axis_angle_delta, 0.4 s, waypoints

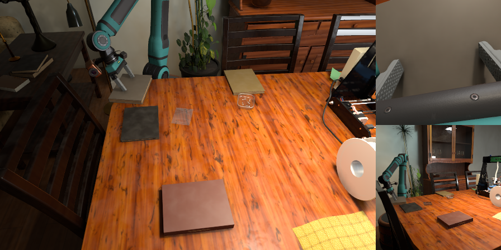R 377 -130 37, 11 42 -90, 97 -26 0, 110. Camera 1381 57 680, -71 8 -69, 11 99 0

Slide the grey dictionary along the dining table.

position: -0.9 -1.3 -0.6; rotation: -0.97 0.25 -0.03 0.8
